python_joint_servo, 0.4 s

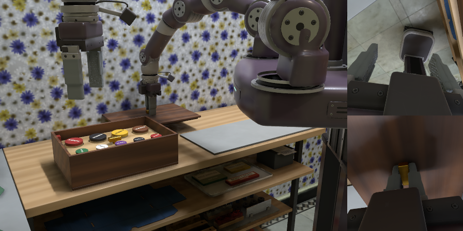R joints 37 65 26 46 0 42 -75, 471 -496 80, 0 0 -100, 62 -78 0, 16. L joints 4 24 0 110 0 46 -4, 442 214 339, 0 0 -100, 0 -100 0, 94. Torso joints 789. Camera 177 853 484, 14 -95 -29, -99 -14 -1
right.servo_j([0.643, 1.134, 0.457, 0.809, 0.003, 0.740, -1.317])
right.gripper.move(0.016)
left.servo_j([0.072, 0.428, -0.006, 1.925, -0.001, 0.795, -0.071])
left.gripper.move(0.094)
torso.move(0.789)

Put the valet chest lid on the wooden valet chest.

right.servo_j([0.598, 0.802, 0.489, 1.014, 0.003, 0.838, -1.271])
right.gripper.move(0.000)
left.servo_j([0.073, 0.428, -0.006, 1.925, 0.000, 0.793, -0.073])
